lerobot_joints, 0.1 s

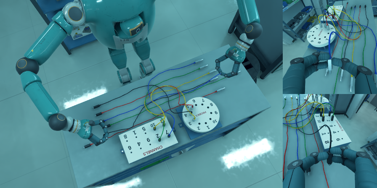R joints 63 77 -49 81 126 -53 14, 594 -300 125, 37 66 -66, 93 -30 22, 5, tips 0 -12 129, 12 8 130, -12 11 131. L joints 56 87 -42 91 129 -55 16, 540 318 155, 33 -65 -68, -94 -27 -20, 5, tips 0 12 130, 12 -8 130, -12 -11 132. Torso joints 456. Base. Camera 863 -158 1121, -37 8 -93, 37 93 -7
{"right_j1.pos": 62.6, "right_j2.pos": 76.8, "right_j3.pos": -49.1, "right_j4.pos": 80.7, "right_j5.pos": 126.3, "right_j6.pos": -52.8, "right_j7.pos": 14.0, "right_grip.pos": 4, "right_thumb_x.pos": 0.0, "right_thumb_y.pos": -12.2, "right_thumb_z.pos": 129.4, "right_index_x.pos": 11.5, "right_index_y.pos": 8.3, "right_index_z.pos": 129.9, "right_middle_x.pos": -11.5, "right_middle_y.pos": 11.5, "right_middle_z.pos": 131.0, "left_j1.pos": 55.8, "left_j2.pos": 86.6, "left_j3.pos": -42.5, "left_j4.pos": 91.0, "left_j5.pos": 129.2, "left_j6.pos": -55.1, "left_j7.pos": 15.9, "left_grip.pos": 4, "left_thumb_x.pos": 0.0, "left_thumb_y.pos": 12.2, "left_thumb_z.pos": 129.7, "left_index_x.pos": 11.5, "left_index_y.pos": -7.8, "left_index_z.pos": 130.1, "left_middle_x.pos": -11.5, "left_middle_y.pos": -11.1, "left_middle_z.pos": 131.6, "t1.pos": 456.1, "forward.pos": 0.0, "left.pos": 0.0, "turn_left.pos": 0.0}

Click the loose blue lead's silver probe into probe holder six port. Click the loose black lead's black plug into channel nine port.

{"right_j1.pos": 60.9, "right_j2.pos": 71.0, "right_j3.pos": -45.7, "right_j4.pos": 77.0, "right_j5.pos": 131.2, "right_j6.pos": -50.4, "right_j7.pos": 11.7, "right_grip.pos": 0, "right_thumb_x.pos": 0.0, "right_thumb_y.pos": -4.8, "right_thumb_z.pos": 124.7, "right_index_x.pos": 11.5, "right_index_y.pos": 3.0, "right_index_z.pos": 126.9, "right_middle_x.pos": -11.5, "right_middle_y.pos": 4.1, "right_middle_z.pos": 127.2, "left_j1.pos": 53.9, "left_j2.pos": 83.0, "left_j3.pos": -40.8, "left_j4.pos": 90.0, "left_j5.pos": 135.6, "left_j6.pos": -50.9, "left_j7.pos": 13.1, "left_grip.pos": 0, "left_thumb_x.pos": 0.0, "left_thumb_y.pos": 1.2, "left_thumb_z.pos": 122.7, "left_index_x.pos": 11.5, "left_index_y.pos": -0.3, "left_index_z.pos": 126.0, "left_middle_x.pos": -11.5, "left_middle_y.pos": -0.6, "left_middle_z.pos": 125.6, "t1.pos": 456.8, "forward.pos": -0.2, "left.pos": 0.1, "turn_left.pos": 0.0}
